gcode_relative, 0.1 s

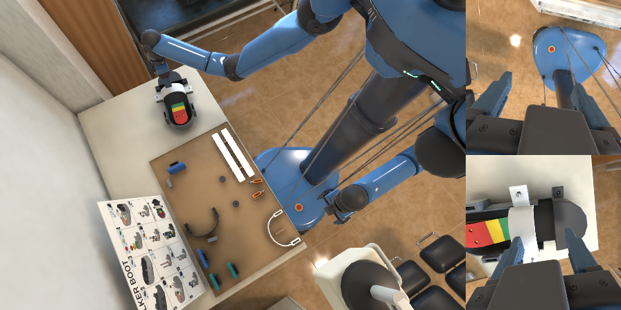R 457 -602 142, 2 -2 -100, -13 -99 2, 66. L 165 215 105, 0 0 -100, 0 -100 0, 94. Base. Camera 546 169 1121, -16 -30 -94, -87 50 -1

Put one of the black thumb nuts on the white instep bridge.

T1 G91 G1 X5.1 Y26.2 Z-0.7 A-0.7 B-0.5 C2.1 S43.9
